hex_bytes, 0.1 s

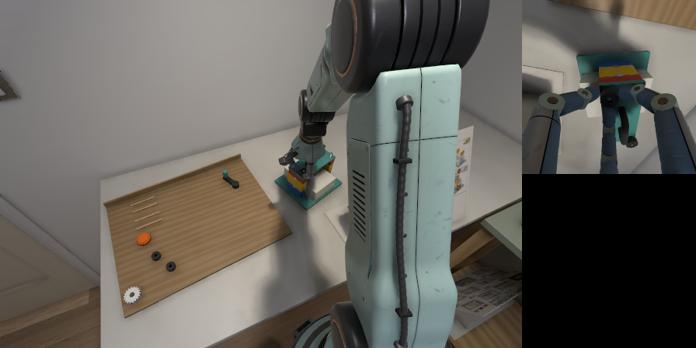R 133 578 540, 3 99 13, -13 -13 98, 28, tips 0 -22 147, 19 11 147, -19 11 146. Base. Head -39 48. Camera 721, 0 74 67, 100 0 0

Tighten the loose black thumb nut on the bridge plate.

800800800806807558CE0800800800800800800800800800800800800800800
